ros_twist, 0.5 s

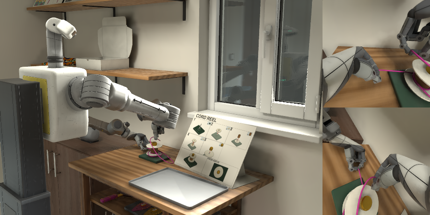R 716 115 95, -1 -1 -100, 81 59 -1, 0, tips 19 45 123, 20 55 123, 7 48 67, -11 47 60. L 710 194 15, 9 -67 -73, -99 -14 1, 0, tips 19 -45 123, 20 -56 124, 7 -49 68, -11 -47 60. Base. Camera -669 -1404 673, 67 72 -19, 73 -68 -1

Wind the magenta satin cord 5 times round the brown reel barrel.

right_twist: {linear: {x: -0.139, y: 0.047, z: -0.003}, angular: {x: 0.01, y: 0.01, z: 0.56}}
right_gripper: {position: 0.000}
right_thumb: {thumb_x: 0.000, thumb_y: 0.000, thumb_z: 0.000}
right_index: {index_x: 0.000, index_y: 0.000, index_z: 0.000}
right_middle: {middle_x: 0.000, middle_y: 0.000, middle_z: 0.000}
right_ring: {ring_x: 0.000, ring_y: 0.000, ring_z: 0.000}
left_twist: {linear: {x: 0.000, y: 0.000, z: 0.000}, angular: {x: 0.00, y: 0.00, z: 0.00}}
left_gripper: {position: 0.000}
left_thumb: {thumb_x: 0.000, thumb_y: 0.000, thumb_z: 0.000}
left_index: {index_x: 0.000, index_y: 0.000, index_z: 0.000}
left_middle: {middle_x: 0.000, middle_y: 0.000, middle_z: 0.000}
left_ring: {ring_x: 0.000, ring_y: 0.000, ring_z: 0.000}
cmd_vel: {linear: {x: 0.000, y: 0.000}, angular: {z: 0.000}}
